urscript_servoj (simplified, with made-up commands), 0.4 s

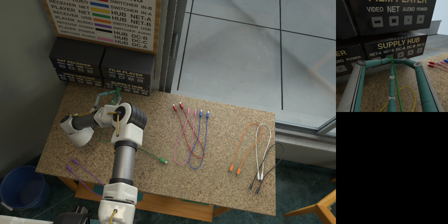R joints 91 2 -131 90 -156 95 78, 690 -66 178, 91 -36 -23, -42 -73 -54, 9, tips 0 -16 200, 8 6 200, -6 4 200. Torso joints 451. Base. Camera 14 -292 1419, 45 -3 -89, 11 -99 8
servoj([1.5907, 0.0269, -2.2869, 1.5662, -2.7290, 1.6609, 1.3563])
rq_move(241)
set_thumb([0.000, -0.016, 0.200])
set_index([0.008, 0.006, 0.200])
set_middle([-0.006, 0.004, 0.200])
set_torso([0.451])
set_base([0.000, 0.000, 0.0000])

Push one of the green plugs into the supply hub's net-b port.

servoj([1.5948, 0.0266, -2.2893, 1.5682, -2.7367, 1.6551, 1.3543])
rq_move(239)
set_thumb([0.000, -0.013, 0.199])
set_index([0.006, -0.005, 0.197])
set_middle([-0.008, 0.000, 0.198])
set_base([0.000, 0.000, -0.0004])
